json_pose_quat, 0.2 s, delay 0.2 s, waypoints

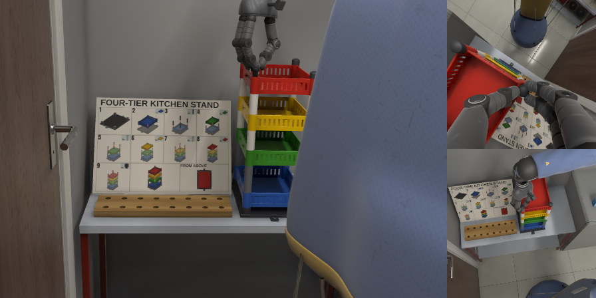R 653 -72 436, -12 5 -99, -11 99 6, 8, tips 0 -15 176, 15 15 177, -15 16 178. Camera -477 667 641, 82 -47 -31, -49 -87 5
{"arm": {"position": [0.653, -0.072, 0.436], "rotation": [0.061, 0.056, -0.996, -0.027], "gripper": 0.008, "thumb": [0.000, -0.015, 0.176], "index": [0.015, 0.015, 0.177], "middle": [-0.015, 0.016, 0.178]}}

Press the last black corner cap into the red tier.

{"arm": {"position": [0.652, -0.072, 0.426], "rotation": [0.061, 0.057, -0.996, -0.028], "gripper": 0.000, "thumb": [0.000, 0.003, 0.168], "index": [0.015, 0.000, 0.171], "middle": [-0.015, -0.001, 0.171]}}
